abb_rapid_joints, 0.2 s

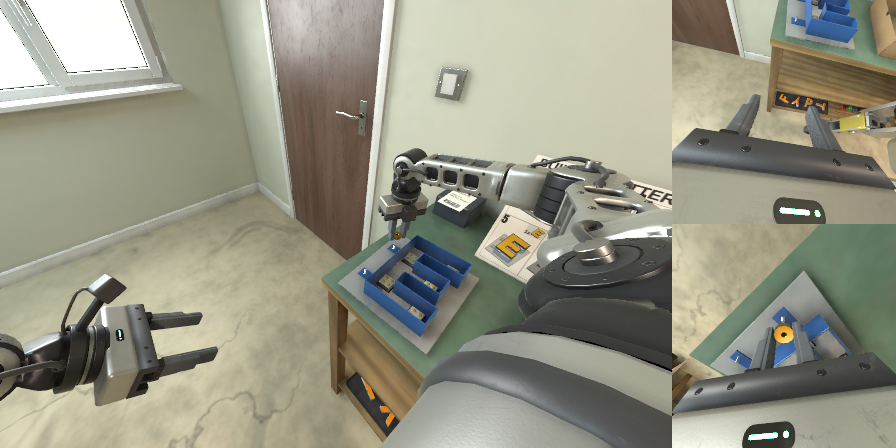R joints 40 75 -49 81 -101 80 27, 402 -514 68, 0 -1 -100, -42 -91 1, 24. L joints 53 40 -69 109 -91 51 -35, 394 -10 139, 1 -77 -64, -100 0 0, 64. Torso joints 463. Base. Head -39 39. Camera 106 -54 527, 60 -49 -63, -63 -77 0
T_ROB_R: MoveAbsJ [39.5,74.7,-49.4,80.7,-100.7,79.7,27.4], vmax, fine, tool0;
T_ROB_R: g_MoveTo 24.3;
T_ROB_L: MoveAbsJ [53.0,39.7,-68.8,109.3,-91.4,51.1,-35.2], vmax, fine, tool0;
T_ROB_L: g_MoveTo 64.4;
Set_torso [462.6];
Set_base [0.0,0.0,0.0];
Set_head [-39.2,39.1];

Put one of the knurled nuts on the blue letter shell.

T_ROB_R: MoveAbsJ [39.2,74.2,-49.6,79.9,-100.7,79.2,26.9], vmax, fine, tool0;
T_ROB_R: g_MoveTo 0.0;
T_ROB_L: MoveAbsJ [52.9,39.7,-68.8,109.3,-91.4,51.1,-35.2], vmax, fine, tool0;
Set_base [0.2,0.0,0.0];
